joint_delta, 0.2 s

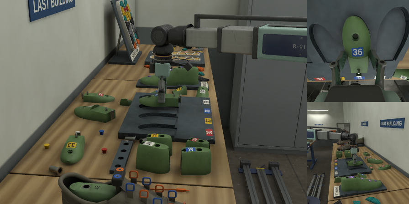R joints 27 87 96 96 0 -87 -26, 631 -294 62, 0 0 -100, -1 -100 0, 61. Torso joints 682. Camera 547 1041 517, 8 -94 -34, -100 -9 2

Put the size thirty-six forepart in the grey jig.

R503495500500506502497490
